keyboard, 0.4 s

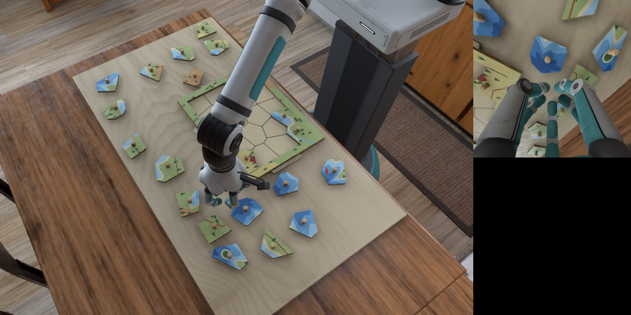R -41 827 413, -1 100 -1, -98 -1 -20, 24, tips 0 -20 147, 19 -7 147, 12 16 147, -12 17 147, -19 -6 147. Base. Camera 907, -1 85 53, 100 1 0

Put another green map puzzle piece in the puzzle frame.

> a21 f18 s51 k1 q2
